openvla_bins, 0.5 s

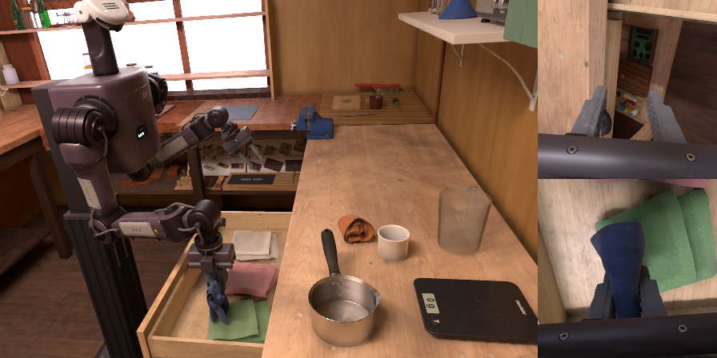R -134 280 1038, 10 91 41, 99 -3 -17, 19. L -49 -67 1463, 63 73 25, -77 53 36, 40. Base. Camera 1514, -7 -91 -42

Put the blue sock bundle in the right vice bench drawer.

110 149 139 130 120 143 23 128 128 128 128 128 128 93 128 128 128
